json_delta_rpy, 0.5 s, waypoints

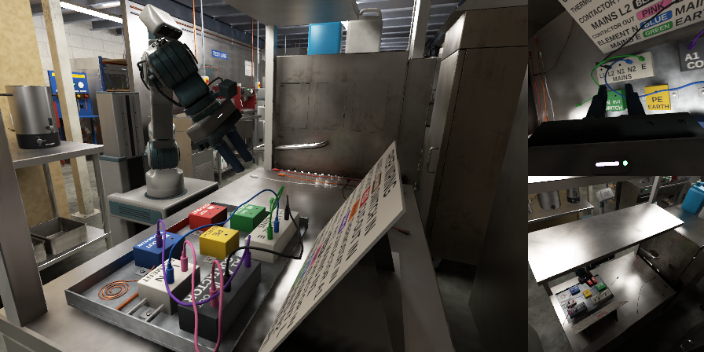R 585 -321 219, 41 38 -83, -5 -90 -44, 28. Base. Camera 865 -839 356, -39 88 -28, 91 41 1

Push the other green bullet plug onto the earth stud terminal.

{"arm": {"position": {"x": -12.7, "y": 78.5, "z": -17.1}, "rotation": {"roll": 12.2, "pitch": 15.7, "yaw": -8.1}}}
